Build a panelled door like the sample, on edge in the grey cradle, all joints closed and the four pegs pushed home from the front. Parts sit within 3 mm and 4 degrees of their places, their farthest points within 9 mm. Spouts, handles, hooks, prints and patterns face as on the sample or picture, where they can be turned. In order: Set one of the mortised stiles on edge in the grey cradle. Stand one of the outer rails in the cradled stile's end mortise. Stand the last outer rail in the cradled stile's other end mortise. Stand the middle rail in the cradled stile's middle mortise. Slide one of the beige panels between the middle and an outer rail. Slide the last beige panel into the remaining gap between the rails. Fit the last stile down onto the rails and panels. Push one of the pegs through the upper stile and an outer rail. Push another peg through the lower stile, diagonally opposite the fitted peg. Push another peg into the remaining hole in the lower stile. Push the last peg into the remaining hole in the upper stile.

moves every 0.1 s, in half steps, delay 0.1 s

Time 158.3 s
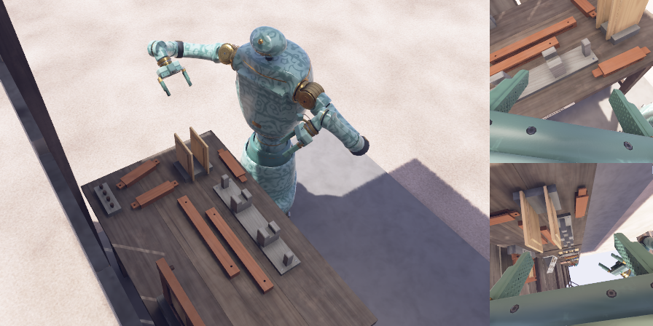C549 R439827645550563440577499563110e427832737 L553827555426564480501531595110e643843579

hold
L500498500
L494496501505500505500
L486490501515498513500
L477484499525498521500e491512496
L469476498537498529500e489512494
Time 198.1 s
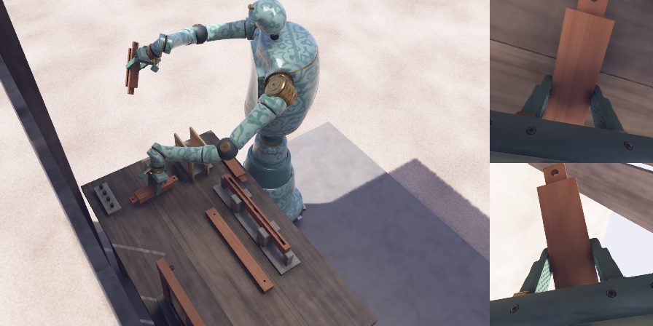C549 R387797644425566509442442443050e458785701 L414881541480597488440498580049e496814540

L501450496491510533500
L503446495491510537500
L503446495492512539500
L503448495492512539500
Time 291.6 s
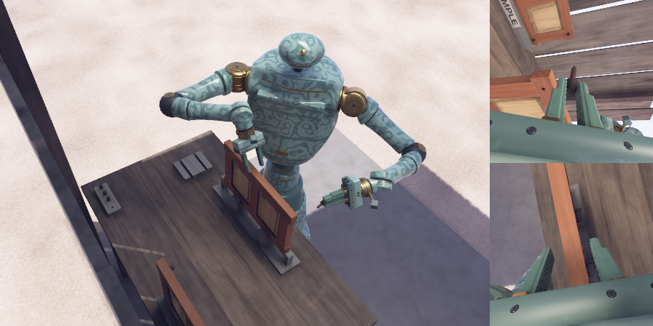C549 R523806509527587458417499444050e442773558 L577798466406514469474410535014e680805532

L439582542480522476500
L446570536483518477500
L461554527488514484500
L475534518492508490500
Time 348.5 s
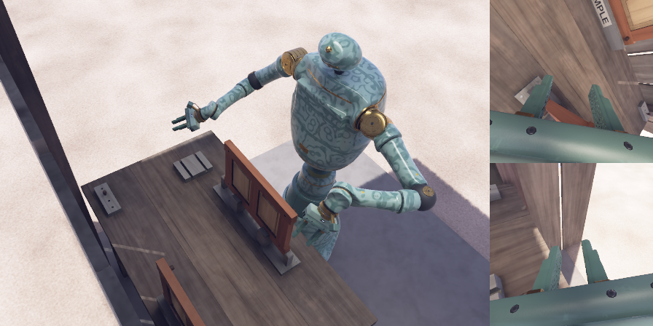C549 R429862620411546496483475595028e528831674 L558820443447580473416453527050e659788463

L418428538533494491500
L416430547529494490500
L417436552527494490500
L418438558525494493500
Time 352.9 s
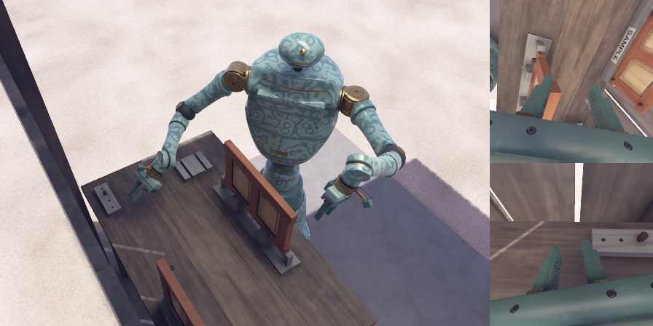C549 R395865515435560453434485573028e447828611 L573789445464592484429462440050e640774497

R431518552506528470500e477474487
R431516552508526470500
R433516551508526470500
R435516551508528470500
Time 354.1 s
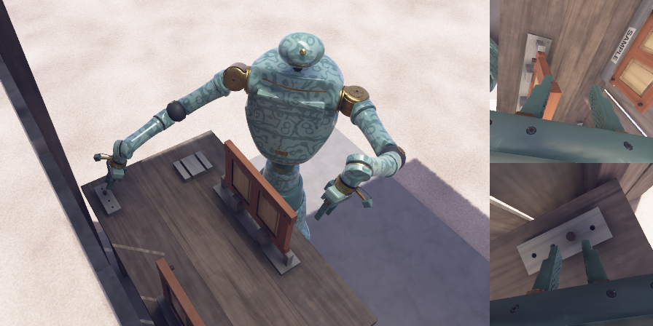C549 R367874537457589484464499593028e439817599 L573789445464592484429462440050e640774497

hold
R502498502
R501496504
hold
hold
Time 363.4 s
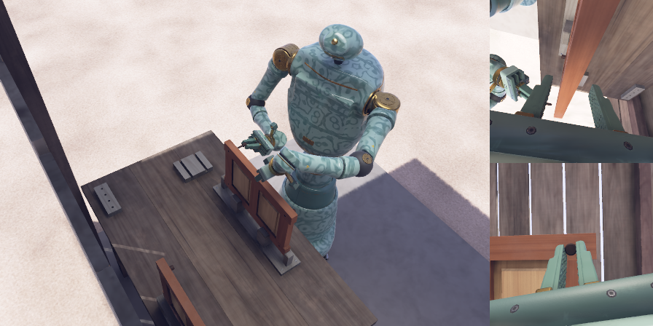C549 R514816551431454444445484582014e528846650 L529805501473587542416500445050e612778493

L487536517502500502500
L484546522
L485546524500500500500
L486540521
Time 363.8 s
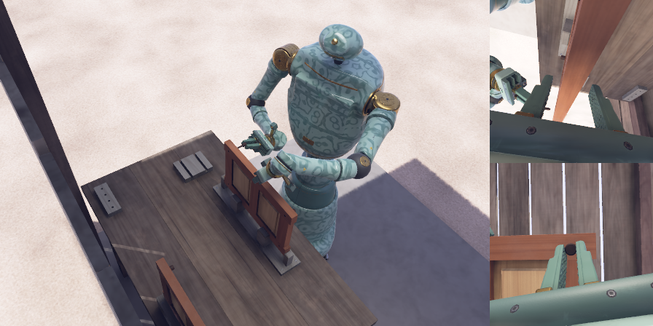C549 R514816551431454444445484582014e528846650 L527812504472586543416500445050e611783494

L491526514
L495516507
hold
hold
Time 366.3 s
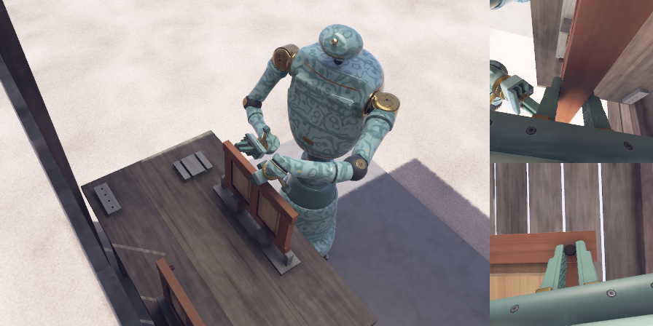C549 R506816546432452445444485582015e524845647 L524818507471586542417500445028e610787496

R479498486
hold
R489498494
hold
R491498496502502500510
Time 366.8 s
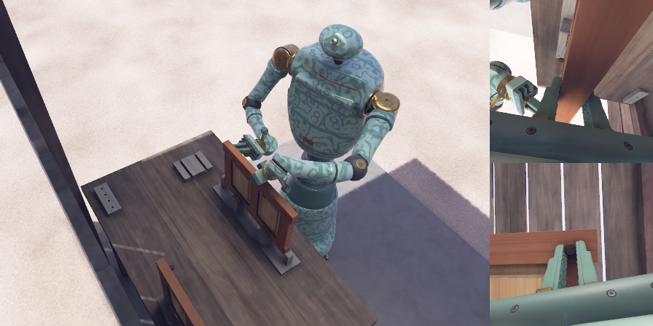C549 R504816545432452445444485582014e523844645 L524818507471586542417499445028e610787496

R498498500500502500509 L505502505502504500500
R507498505498500500500 L503502503502502500500
R509498504
R505498503500498500500
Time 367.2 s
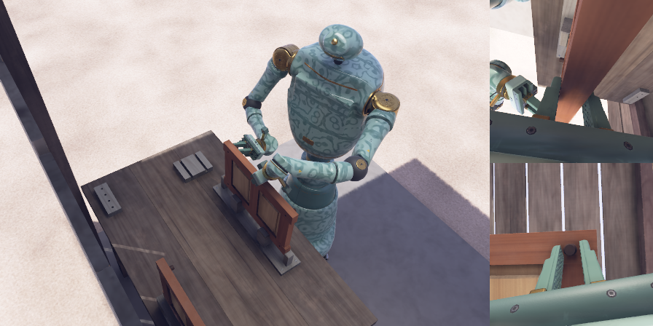C549 R504816545432451445445485582023e524844646 L524818507472586543417500445028e610787495

L500502500500500500500
R504498501
R521494512
R538492523
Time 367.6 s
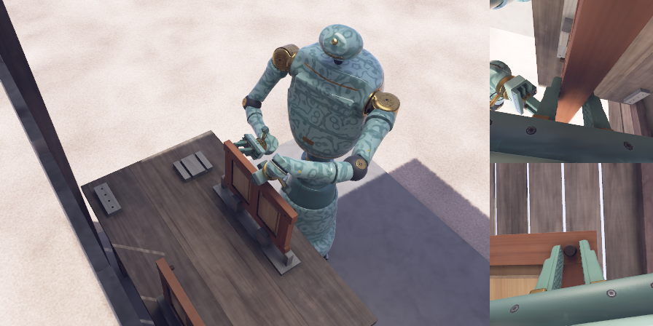C549 R505816546432451445444485582023e524844646 L524818507472586543417500445028e610787496

R531494520
R514496507
hold
hold
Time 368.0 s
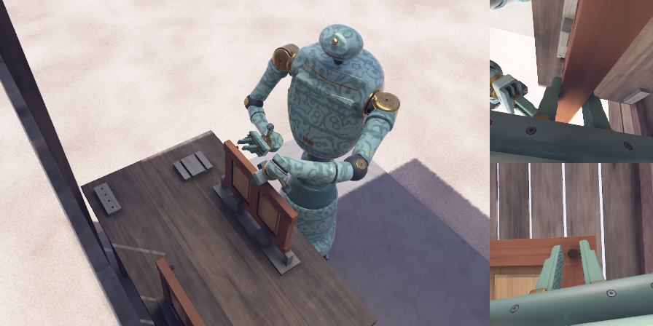C549 R510815549432451445444485582023e526845649 L524818507472586543417500445028e610787496

hold
R500500500500500500476
hold
hold
hold
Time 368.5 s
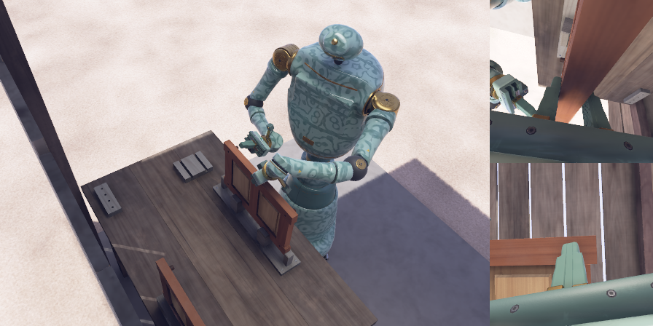C549 R510815549432451445444485582000e526845649 L524818507472586543417500445028e610787496

R495498497 L502502502500502500500
R484498491 L505502503500506500500
R477498487
R476500485 L503502503500506500500
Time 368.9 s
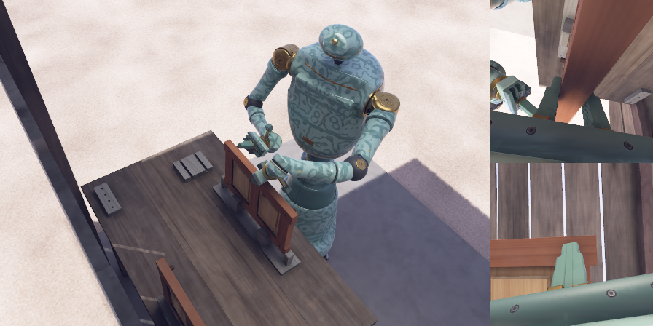C549 R508815547432451445444485582000e525845648 L524818507471586542417500444028e610787495

R481500488
R483498489
hold
hold
hold
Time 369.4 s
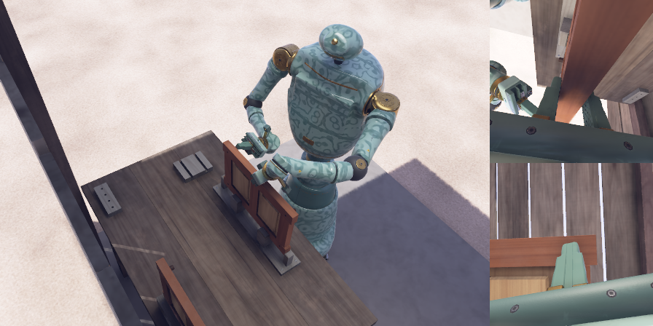C549 R507815547433451445444485582000e525845647 L524818507471586542417500444028e610787496

R502498502e496498499 L505502505
R514500509e503500505 L503502503
R522504516e508502510
R522508516
R515506511
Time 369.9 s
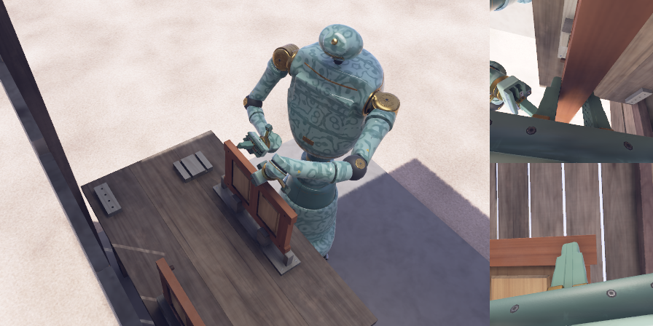C549 R509815548432451445444485582000e525845648 L524818507473586543416500446028e609786496

hold
hold
hold
R507506505 L500500500500502500500
R517512513 L500500500500500500518
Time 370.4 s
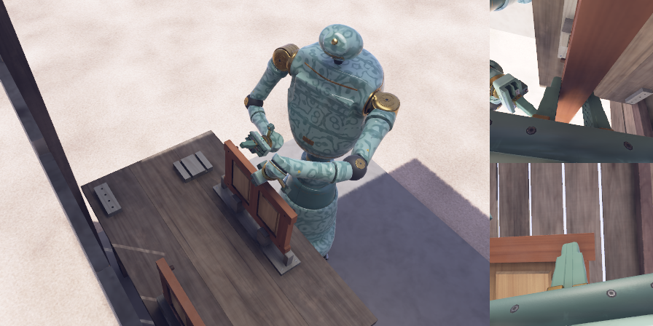C549 R511816550432451445444485582000e526845650 L524818507473586543416500446028e609786496

R529520522
R534522527500500500540 L502498502
R530518524
R518512517
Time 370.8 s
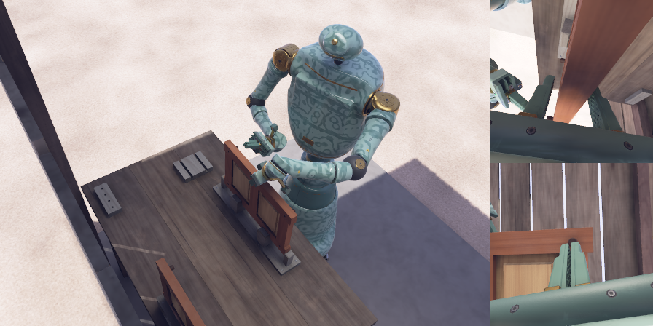C549 R516820554432451445444485582018e529846653 L524819507473586543416501446046e609786496

R508504507
R502502502 L500496500
L503482495
L508462490
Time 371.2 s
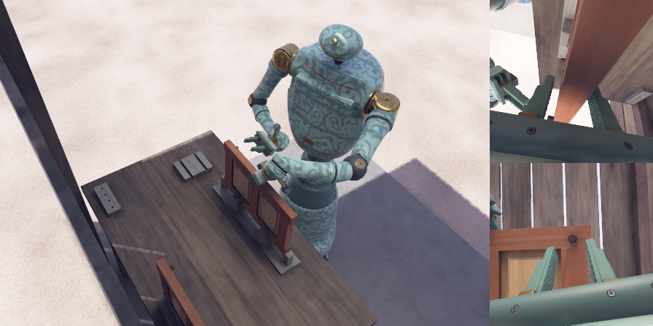C549 R518821556432451445444485582040e531846655 L524818507473586543416500446046e609786496

L513436483
L519422482
L530428496
L541446518
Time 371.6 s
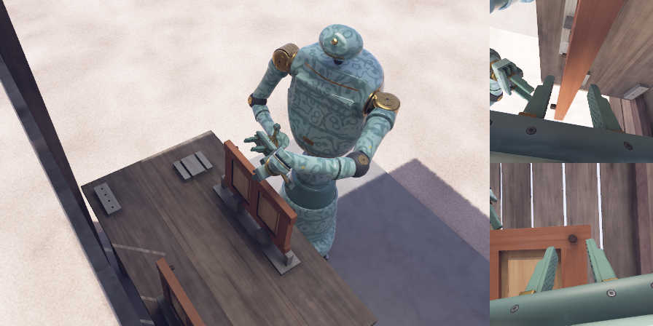C549 R518821556432451445444485582040e531846655 L527807504473586543416500446046e610779494

L556470549
L571490575
L578500588
L576502586
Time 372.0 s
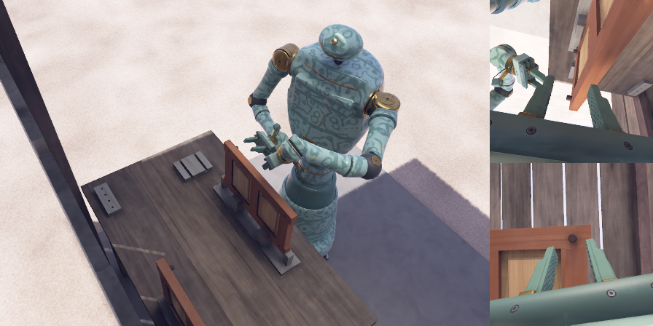C549 R518821556432451445444485582040e531846655 L538799512472586543416500446046e621778489

L562500571
L544502552
L522500528
hold
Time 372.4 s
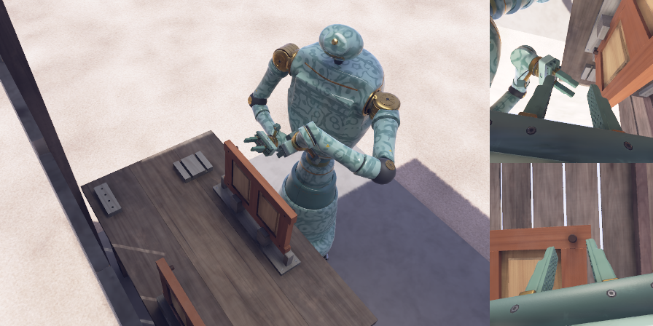C549 R518821556432451445444485582040e531846655 L551799526472586543416500446046e631779486

hold
L500500502
hold
hold
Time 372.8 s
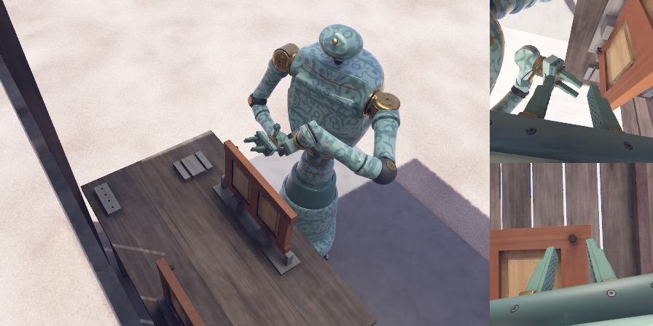C549 R518821556432451445444485582040e531846655 L552800527473586543416500446046e632779486

hold
hold
hold
hold
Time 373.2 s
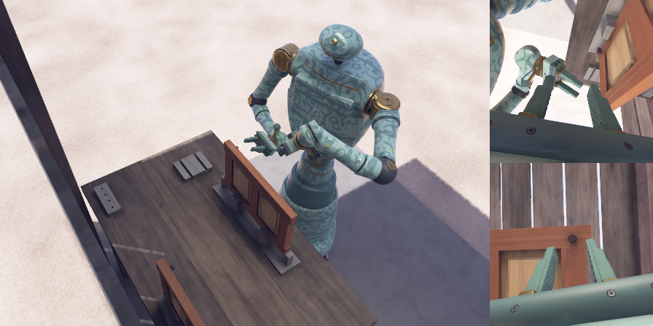C549 R518821556432451445444485582040e531846655 L552800527473586543416501446046e632779486

hold
hold
hold
hold
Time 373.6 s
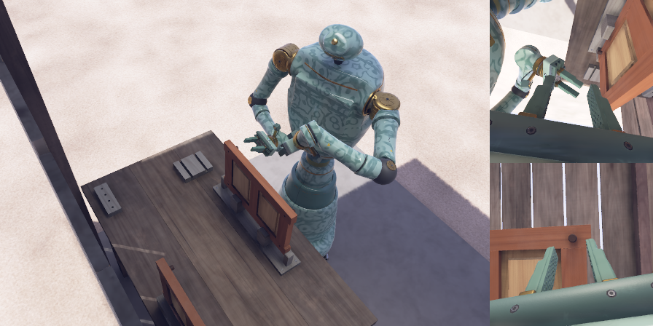C549 R518821556432451445444485582040e531846655 L552800527473586543416501446046e632779486

done
